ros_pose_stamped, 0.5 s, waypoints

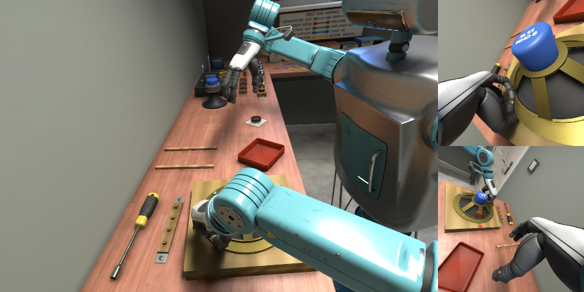R 458 -136 1063, 0 0 -100, 83 56 0, 81, tips 15 -1 124, 21 94 126, 4 95 126. L 594 206 877, 0 0 -100, -65 76 0, 0, tips 13 -37 106, 25 -55 108, 7 -44 76. Base. Camera 575 529 1310, -3 -85 -53, -99 10 -10
right_pose: {position: {x: 0.4583, y: -0.1361, z: 1.0629}, orientation: {x: 0.469, y: 0.883, z: -0.001, w: 0.001}}
right_gripper: {position: 0.0807}
right_thumb: {thumb_x: 0.0146, thumb_y: -0.0013, thumb_z: 0.1242}
right_index: {index_x: 0.0210, index_y: 0.0942, index_z: 0.1255}
right_middle: {middle_x: 0.0043, middle_y: 0.0948, middle_z: 0.1255}
left_pose: {position: {x: 0.5940, y: 0.2059, z: 0.8769}, orientation: {x: 0.344, y: -0.939, z: -0.001, w: 0.001}}
left_gripper: {position: 0.0000}
left_thumb: {thumb_x: 0.0126, thumb_y: -0.0375, thumb_z: 0.1060}
left_index: {index_x: 0.0251, index_y: -0.0549, index_z: 0.1081}
left_middle: {middle_x: 0.0068, middle_y: -0.0443, middle_z: 0.0758}
base: {forward: 0.0000, left: 0.0000, turn_left: 0.000}

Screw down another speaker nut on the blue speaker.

right_pose: {position: {x: 0.4586, y: -0.1360, z: 1.0628}, orientation: {x: 0.469, y: 0.883, z: -0.001, w: 0.000}}
right_gripper: {position: 0.0809}
right_thumb: {thumb_x: 0.0147, thumb_y: -0.0016, thumb_z: 0.1243}
right_index: {index_x: 0.0210, index_y: 0.0946, index_z: 0.1256}
right_middle: {middle_x: 0.0044, middle_y: 0.0956, middle_z: 0.1255}
left_pose: {position: {x: 0.5945, y: 0.2060, z: 0.8759}, orientation: {x: 0.344, y: -0.939, z: -0.002, w: 0.001}}
left_gripper: {position: 0.0027}
left_thumb: {thumb_x: 0.0112, thumb_y: -0.0341, thumb_z: 0.1060}
left_index: {index_x: 0.0254, index_y: -0.0604, index_z: 0.1076}
left_middle: {middle_x: 0.0067, middle_y: -0.0443, middle_z: 0.0751}
